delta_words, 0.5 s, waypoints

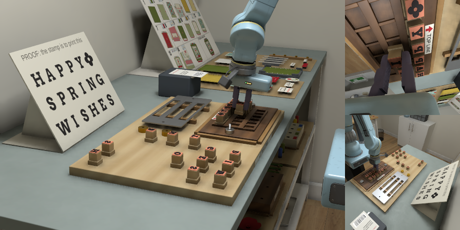R 180 386 1301, -6 99 11, -93 -10 35, 19. Camera 1287, 1 31 95, 100 -2 0

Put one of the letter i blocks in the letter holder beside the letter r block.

R down 8 away 1 tipaway 0 close 4
